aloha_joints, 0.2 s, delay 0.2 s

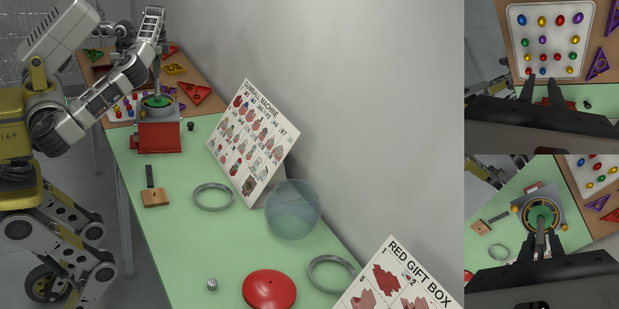R joints 119 -11 -88 49 -65 105 -94, 439 95 293, 0 1 -100, 37 93 1, 26. L joints 123 75 -110 110 -78 98 -71, 379 363 157, 0 0 -100, 97 -26 0, 26. Torso joints 320. Base. Camera 29 -1518 1024, 34 77 -54, 92 -38 5
[2.143, 1.317, -1.916, 1.917, -1.367, 1.718, -1.239, 0.24, 2.083, -0.190, -1.536, 0.855, -1.133, 1.832, -1.647, 0.24, 0.320, 0.000, 0.000, 0.000]

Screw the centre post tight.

[2.143, 1.317, -1.916, 1.917, -1.367, 1.719, -1.239, 0.24, 2.056, -0.194, -1.483, 0.845, -1.184, 1.862, -2.186, 0.24, 0.320, 0.000, 0.000, 0.000]
